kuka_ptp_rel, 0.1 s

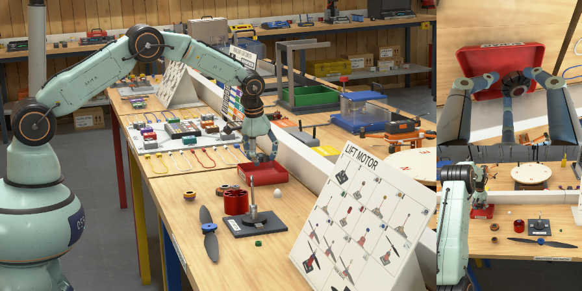R joints -20 48 67 9 52 -58, 596 267 69, 5 20 -98, 29 94 20, 54, tips 0 -29 147, 34 16 149, -35 16 149. Torso joints 292. Base. Camera 602 -1868 662, -6 97 -25, 100 5 -6

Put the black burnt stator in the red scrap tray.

PTP_REL {A1 0.00, A2 0.03, A3 0.26, A4 0.04, A5 -0.29, A6 -0.06}
GRIP(38.8)
